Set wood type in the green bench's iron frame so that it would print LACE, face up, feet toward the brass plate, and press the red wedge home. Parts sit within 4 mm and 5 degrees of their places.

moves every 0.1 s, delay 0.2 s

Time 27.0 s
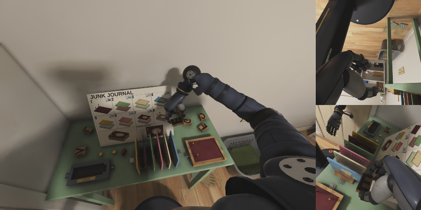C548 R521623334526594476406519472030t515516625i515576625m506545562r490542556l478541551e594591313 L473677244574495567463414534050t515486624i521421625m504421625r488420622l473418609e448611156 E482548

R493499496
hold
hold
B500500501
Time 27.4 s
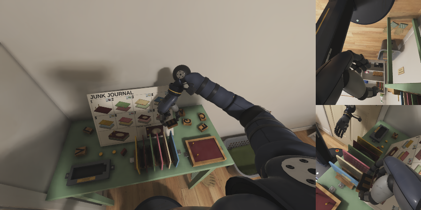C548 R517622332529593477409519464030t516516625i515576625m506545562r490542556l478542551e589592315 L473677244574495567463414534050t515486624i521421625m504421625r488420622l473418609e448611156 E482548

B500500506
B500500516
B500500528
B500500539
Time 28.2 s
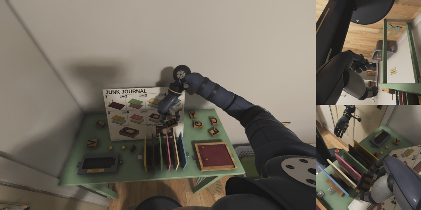C548 R517622332528593477409519464030t516516625i515576625m506545562r490542556l478542551e589592315 L473677244574495567463413534050t515486624i521421625m504421625r488420622l473418609e447611156 E482548

R499500499 B500500576
R499500499500499500500 B500500579
B500500580
B500500579
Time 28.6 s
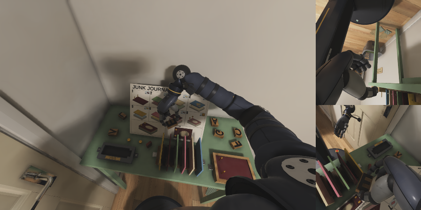C548 R517622332528593477409519464030t516516625i515576625m506545562r490542556l478542551e589592315 L473677244573495568463413534050t515486624i521421625m504421625r488420622l473418609e448610156 E482548

B500500576
B500500572
B500500566
B500500558
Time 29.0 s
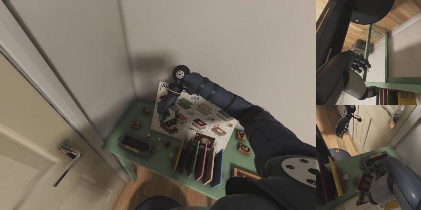C548 R517622332529593477409519464030t516516625i515576625m506545562r490542556l478542551e589592315 L473677244573495568463414534050t515486624i521421625m504421625r488420622l473418609e448610156 E482548

B500500549
R501500500 B500500539
L501500501 B500500529
R501500500500501500500t500519497r500501500 B500500517
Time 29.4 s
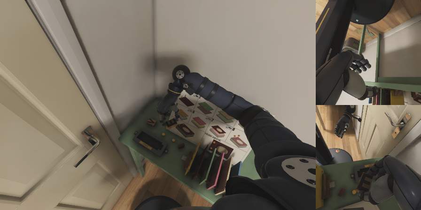C548 R517622332529593477409519464030t516516625i515576625m506545562r490542556l478542551e589592315 L473677244573495568463414534050t515486624i521421625m504421625r488420622l473418609e448610156 E482548

R502500500 L501500500500501500500
hold
L500500500
hold
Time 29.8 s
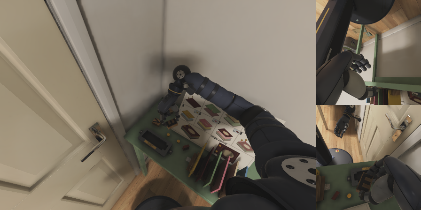C548 R517622332529593477409519464030t515516625i515576625m506545562r490543556l478542551e589592315 L473677244574495567463414534050t515486624i521421625m504421625r488420622l473418609e448611156 E482548

hold
hold
E488503
E461510
E428519
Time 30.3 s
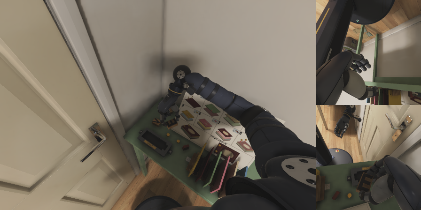C548 R516622332529593477409519464030t515516625i515576625m506545562r490543556l478542551e589592316 L473677244573495568463414534050t515486624i521421625m504421625r488420622l473418609e448611156 E481548

E402525
E394527
E407524
Rt502519497 E438516
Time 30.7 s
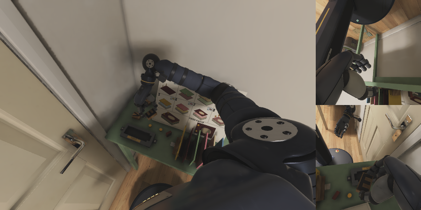C553 R480620332535593489427519434030t515516625i515576625m506545562r490543556l478542551e553590341 L470675234545495589453414519050t515486624i521421625m504421625r488420622l473418609e477609143 E461553

hold
hold
hold
hold
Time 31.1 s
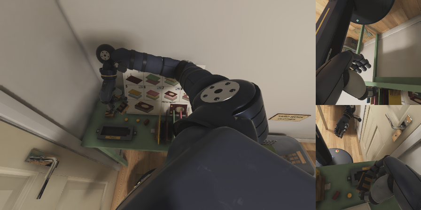C556 R459619326536593496442519420030t515516625i515576625m506545562r490543556l478542551e529589350 L470674228525495597450414508050t515486624i521421625m504421625r488420622l473418609e496608140 E449556

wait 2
R495500492499495499500
R489501483498489498500
R484506478497484498500e469503494
R481513478495481498500e467499494
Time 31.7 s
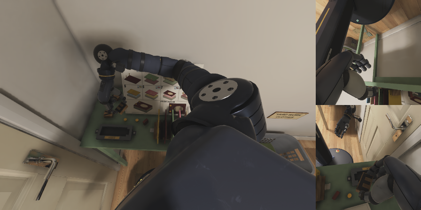C556 R457619323537593497447519417030t515516625i515576625m506545562r490543556l478542551e523590349 L469674228525495597451413508050t515486624i521421625m504421625r488420622l473418609e496608140 E449556

R480523481493480498500e465501491
R480532486491480499500e466501489
R483538491491482500500e470504487
R486538495493486500500
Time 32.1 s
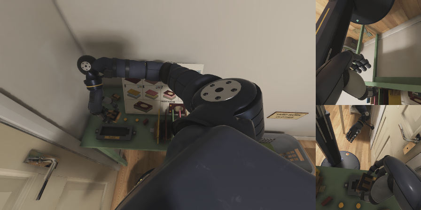C556 R449626315541591500472512405030t515516625i515576625m506545562r490543556l478542551e509590346 L470673228525495597450414508050t515486624i521421625m504421625r488420622l473418609e496608140 E449556

R490537497495491500500
R493534498496494501500
R496529498498496501500
R498523499499497501500
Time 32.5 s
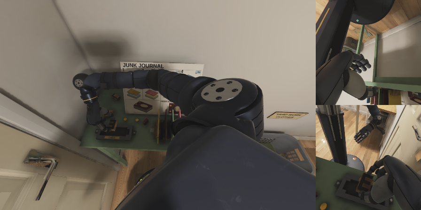C556 R444642313541591498491502400030t515516625i515576625m506545562r490543556l478542551e500594339 L470673228525495597450414508050t515486624i521421625m504421625r488420622l473418609e496608140 E449556

R499513500
hold
R499500500
hold
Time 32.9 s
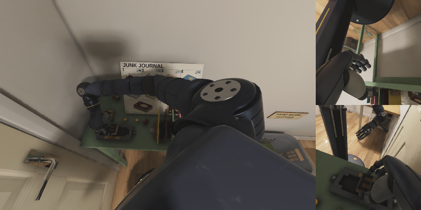C556 R443650313541591498494500400030t515516625i515576625m506545562r490543556l478542551e498596337 L470673228525495597450414508050t515486624i521421625m504421625r488420622l473418609e496608140 E449556

hold
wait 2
R500505501503499500500
R500510502506498499500
R500511500505498499500
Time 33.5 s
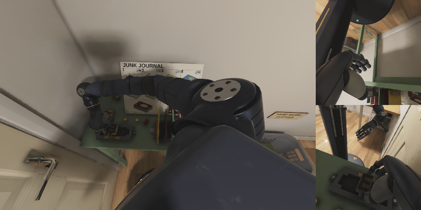C556 R443651313540592500495502400030t515516625i515576625m506545562r490543556l478542551e498596337 L470673228525495597450414508050t515486624i521421625m504421625r488420622l473418609e496608140 E449556

R500508499
R500505499
R500503499
R500501498
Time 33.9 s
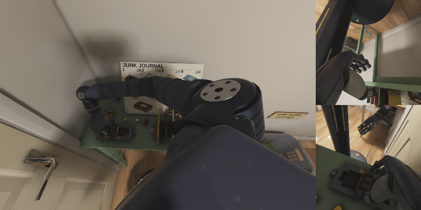C556 R443655313541591505496507400030t515516625i515576625m506545562r490543556l478542551e497597336 L470673228525495597450414508050t515486624i521421625m504421625r488420622l473418609e496608140 E449556

R500501498498500501500
R500502500496500501500
R501504502495500500500
R500505502496500500500
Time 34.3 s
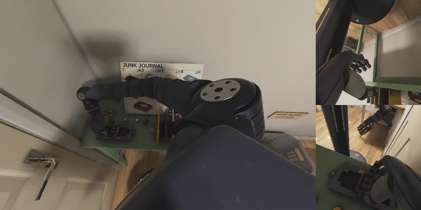C556 R442656313540591502496504400030t515516625i515576625m506545562r490543556l478542551e497597335 L470673228525495597450414508050t515486624i521421625m504421625r488420622l473418609e496608140 E449556

R499505501
R492503501499500503500
R484501501500500506500
R481499501501500508500
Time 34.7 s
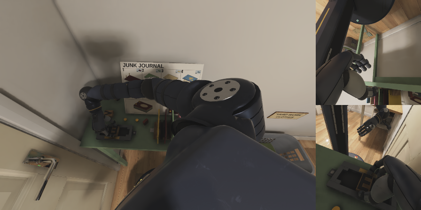C556 R441658313539592498496500400030t515516625i515576625m506545562r490543556l478542551e495598334 L470673228525495597450414508050t515486624i521421625m504421625r488420622l473418609e496608140 E449556

R482499501501500508500
R483499501500500507500
R484500501500500506500
R487500501500500506500
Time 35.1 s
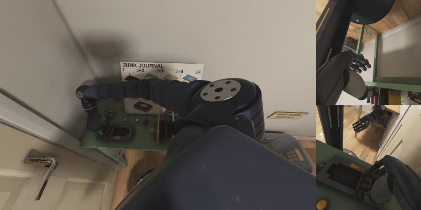C556 R433658314529596499496500400030t515516625i515576625m506545562r490543556l478542551e492597333 L470673228525495597450414508050t515486624i521421625m504421625r488420622l473418609e496608140 E449556

R489500500500500505500
R491500500500500504500
R493500500501500503500
R496501501
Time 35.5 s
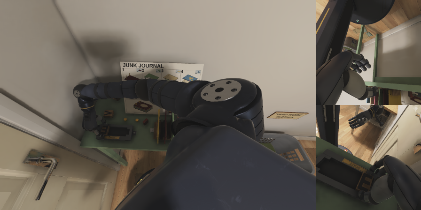C556 R428658314522598499496500400030t516516625i515576625m506545562r490543556l478542551e490596331 L470673228525495597450414508050t515486624i521421625m504421625r488420622l473418609e496608140 E449556

R498502500500500501500
R499501500
hold
hold
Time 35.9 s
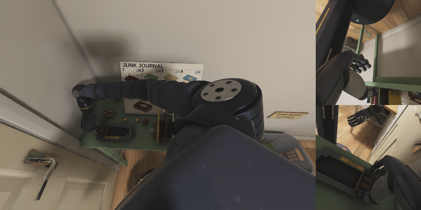C556 R427658314521598499496500400030t516516625i515576625m506545562r490543556l478542551e489596331 L470673228525495597450414508050t515486624i521421625m504421625r488420622l473418609e496608140 E449556

R500501500t500510499i500491499
Rt500499500i500499500
Rt500498500i500501500
R500499500t500497500i500503500
R502493501t500497500i500504500
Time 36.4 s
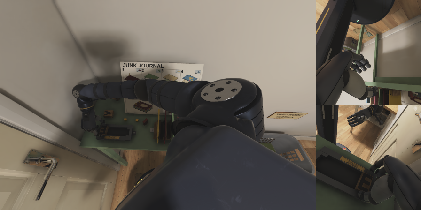C556 R427658314520598499496500400032t516514625i515577625m506545562r490543556l478542551e490596331 L470673228525495597450414508050t515486624i521421625m504421625r488420622l473418609e496608140 E449556

R505486501501500500500t500495500i500506500m500499503r500499502l500499501e508495510
R510480503503500501500t500497500m500499506r500497503l501498505e516493516
R516476504504500501500r500499505l500499504
R524471506505499502500m500500506r500499503l501498504
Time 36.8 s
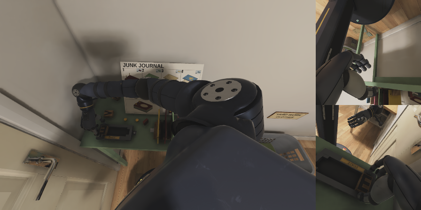C556 R428654314520598501496501400038t516510625i515582625m506544564r490542557l478541551e493595335 L470673228525495597450414508050t515486624i521421625m504421625r488420622l473418609e496608140 E449556

R531468508506499502500t499500500m500500506r500500502l501499504
R536466510507499502500m500500505r500500502l501499504
R539466511508499502500m500500503r500500502l500501503
R538468511508499502500r500500502l500500502
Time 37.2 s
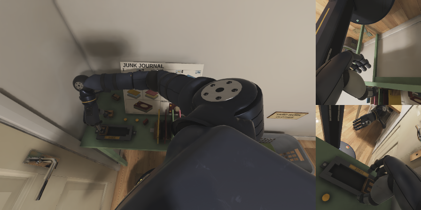C556 R439642317517598509497510401040t515509625i515584625m506544572r490541561l479539557e508591345 L470674228525495597450414508050t515486624i521421625m504421625r488420622l473418609e496608140 E449556

R535472510507499501500m500500501r500500502l500500501
R531476510505500501500r500500502
R526479509504501502500r500500502
R522483508504502502500
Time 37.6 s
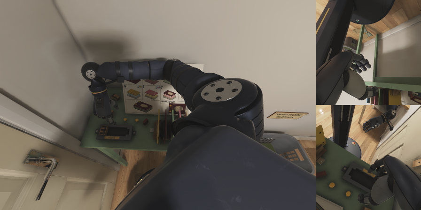C556 R454629322513597521498521402040t515509625i515584625m506544574r490541564l478539559e522586352 L470674228525495597450414508050t515486624i521421625m504421625r488420622l473418609e496608140 E449556

R518486507503502502500
R510492504
hold
hold
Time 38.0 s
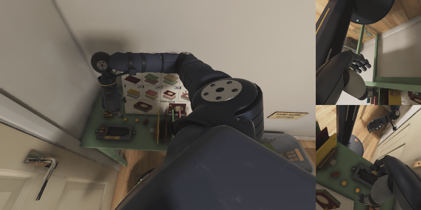C556 R463622326510596525495526404040t515509625i515584625m506544574r490541565l478539559e531582354 L469674228525495597450414508050t515486624i521421625m504421625r488420622l473418609e496608140 E449556

hold
hold
R501500500
B500500498
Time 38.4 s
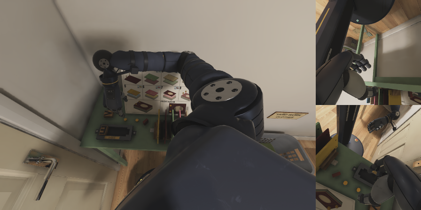C556 R463622326511596525495526404040t515509625i515584625m506544574r490541565l478539559e531582354 L470674228525495597450414508050t515486624i521421625m504421625r488420622l473418609e496608140 E449556

B500500490
B500500479
B500500466
R501500501 B500500456
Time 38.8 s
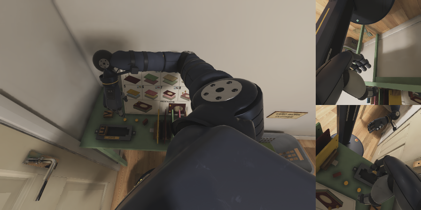C556 R464622326511596525495526404040t515509625i515584625m506544574r490541565l478539559e532582354 L470674228525495597450414508050t515486624i521421625m504421625r488420622l473418609e495608140 E449556

R502500501500501500500 B500500446
B500500439
B500500432
B500500426
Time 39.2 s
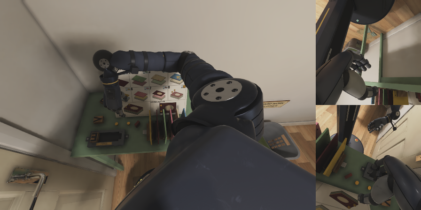C556 R464622326511596525494526404040t515509625i515584625m506544574r490541565l478539559e535582353 L470674228525495597450414508050t515486624i521421625m504421625r488420622l473418609e494608140 E449556

L500500501 B500500422
B500500421
B500500420
B500500421
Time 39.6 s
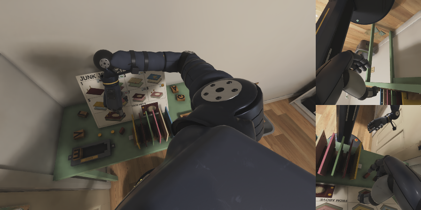C556 R464622326511596525494526404040t515509625i515584625m506544574r490541565l478539559e535582353 L470674228525495597450414508050t515486624i521421625m504421625r488420622l473418609e493608141 E449556

B500500424
B500500430
B500500436
B500500443
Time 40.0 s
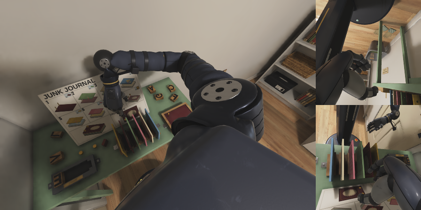C556 R464622326511596525494526404040t515509625i515584625m506544574r490541565l478539559e535582353 L470674228525495597450414508050t515486624i521421625m504421625r488420622l473418609e494608141 E449556

L500500499 B500500452
B500500462
B500500473
B500500484
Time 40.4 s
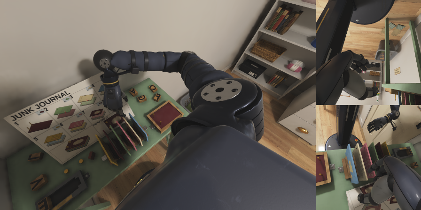C556 R464622326511596525494526404040t515509625i515584625m506544574r490541565l478539559e533582354 L470674228525495597450414508050t515486624i521421625m504421625r488420622l473418609e495608140 E449556

R498500499
hold
hold
hold
